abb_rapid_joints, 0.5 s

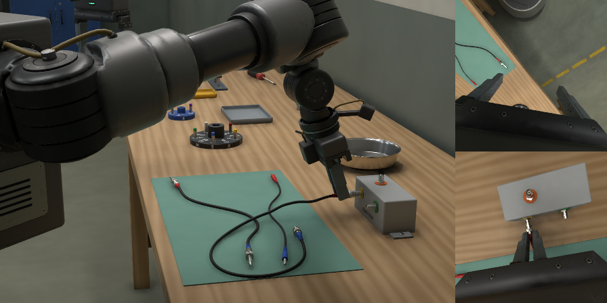R joints 102 15 -121 67 -69 3 3, 689 -261 45, 25 -21 -95, -65 -76 0, 9. L joints 131 18 -125 83 -75 41 148, 571 221 258, 0 0 -100, 0 100 0, 110. Torso joints 636. Camera -447 -901 510, 75 60 -29, 62 -78 0
T_ROB_R: MoveAbsJ [102.2,15.3,-121.2,66.8,-69.3,2.8,2.7], vmax, fine, tool0;
T_ROB_R: g_MoveTo 8.5;
T_ROB_L: MoveAbsJ [131.3,18.0,-125.1,83.4,-75.3,40.8,148.3], vmax, fine, tool0;
T_ROB_L: g_MoveTo 110.0;
Set_torso [636.1];

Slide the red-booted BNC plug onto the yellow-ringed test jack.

T_ROB_R: MoveAbsJ [101.6,14.8,-122.1,62.9,-68.3,4.0,-0.2], vmax, fine, tool0;
T_ROB_R: g_MoveTo 0.0;
T_ROB_L: MoveAbsJ [131.0,17.5,-125.4,82.6,-75.3,41.1,148.0], vmax, fine, tool0;
